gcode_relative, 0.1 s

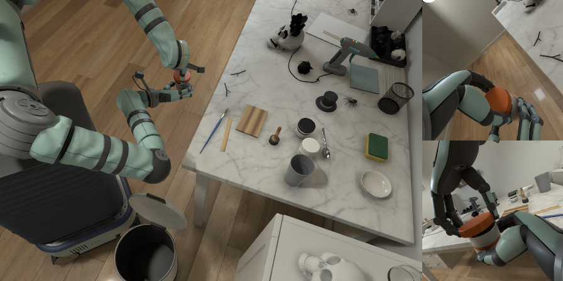R 532 -18 823, 75 59 -29, 64 -77 7, 44, tips 12 12 104, 17 69 106, 4 69 106. L 537 -15 867, 0 0 -100, -47 -88 0, 51, tips 14 -7 105, 18 -69 105, 4 -71 105. Camera 255 -693 1593, 29 46 -84, 90 -44 7

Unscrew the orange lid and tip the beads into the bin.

T1 G91 G1 X0.0 Y0.0 Z0.0 A0.0 B0.0 C0.0 S29.3
T1 M100 (thumb) -0.4 1.3 -0.9
T1 M100 (middle) -0.6 -1.8 -0.5
T2 G91 G1 X0.0 Y0.0 Z0.0 A0.0 B0.0 C0.0 S36.1
